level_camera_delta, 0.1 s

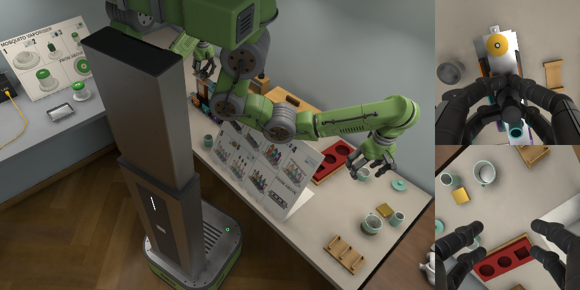R 463 803 599, 0 100 0, -99 0 -10, 56, tips 18 -36 146, 18 36 147, -18 36 147, -18 -36 146. L -68 871 1219, 0 100 0, 88 0 47, 0, tips 20 8 146, 18 -8 145, -18 -9 145, -18 12 146. Base. Camera 1039, -1 75 66, 100 1 0

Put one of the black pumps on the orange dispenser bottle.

R500500500500500500501t500500500i500500500m500500500r500499500 L500498500500500500500t499492496i500510496m500510496r500490496 B500500500
